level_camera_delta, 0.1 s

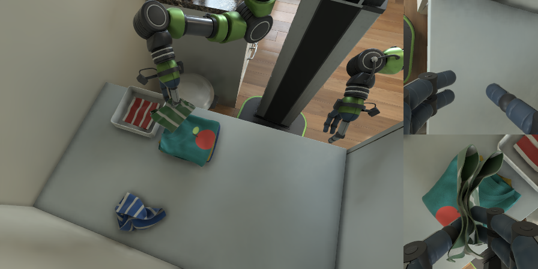R -122 589 351, -4 97 -25, -49 20 85, 0, tips 0 -9 146, 12 8 148, -12 7 148. L 413 704 275, -12 91 -41, -26 -42 -87, 33, tips 0 25 146, 12 -24 147, -12 -25 147. Base. Camera 831, -5 93 37, 100 5 0

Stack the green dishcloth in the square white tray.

R454504520496496500500t500533479i500474485m500473484 Lt500500500i500500500m500500500 B500500500
